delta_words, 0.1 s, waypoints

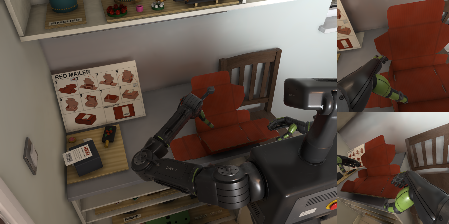R 463 949 905, -84 51 -19, -27 -8 96, 60, tips 14 10 125, 21 84 125, 4 84 126, -12 85 122, -28 86 109. L 130 883 912, 50 87 -3, 46 -29 -84, 96, tips 26 6 124, 21 -130 107, 4 -130 108, -13 -131 105, -30 -124 85. Base. Camera 1794, -2 66 75, 100 3 0

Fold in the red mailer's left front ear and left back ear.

R left 3 down 7 near 6 tipaway 0 close 1t500500500i500500500m500500500r500501500l500500500 L right 10 down 10 away 1 tipaway 0t500500500i500500500m500500500r500500500l500499498 B500501500
